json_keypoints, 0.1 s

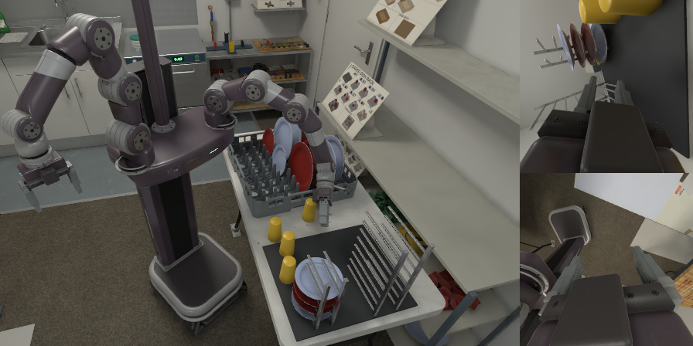R 127 -445 440, 0 -1 -100, 0 -100 1, 94. L 567 242 144, 54 -67 -51, -10 54 -83, 36. Base. Camera 955 -538 1083, -52 56 -65, 72 70 3
{"right": {"points": [127.6, -444.4, 559.5, 127.4, -388.2, 439.1, 127.5, -502.2, 439.9]}, "left": {"points": [502.6, 323.1, 204.7, 564.2, 257.4, 120.6, 570.0, 227.1, 166.9]}, "base": [0.0, 0.0, 0.000]}

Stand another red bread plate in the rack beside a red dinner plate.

{"right": {"points": [127.5, -444.5, 559.4, 127.3, -388.3, 439.0, 127.4, -502.3, 439.8]}, "left": {"points": [514.3, 271.7, 183.2, 581.3, 199.1, 109.6, 589.2, 176.7, 160.0]}, "base": [0.0, -0.1, 0.000]}
